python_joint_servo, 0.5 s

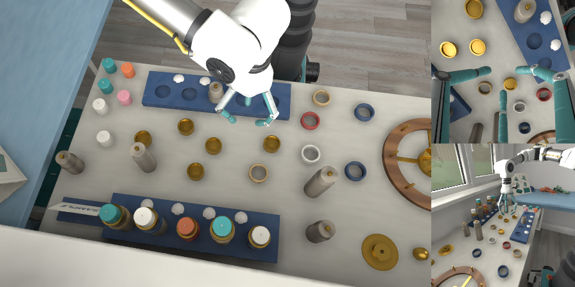R joints 115 43 -115 111 -81 74 123, 466 -121 136, -1 1 -100, -51 86 1, 52, tips 0 -32 200, 28 17 199, -28 16 200. Torso joints 261. Base. Camera 812 -128 779, -38 -8 -92, -14 99 -3
arm.servo_j([2.008, 0.751, -2.001, 1.938, -1.416, 1.295, 2.150])
arm.gripper.move(0.052)
arm.move_thumb(0.000, -0.032, 0.200)
arm.move_index(0.028, 0.017, 0.199)
arm.move_middle(-0.028, 0.016, 0.200)
torso.move(0.261)
base.move(0.000, 0.000, 0.000)

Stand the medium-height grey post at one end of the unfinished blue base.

arm.servo_j([1.928, 0.428, -1.944, 1.486, -1.327, 1.317, 2.025])
arm.move_middle(-0.029, 0.017, 0.200)
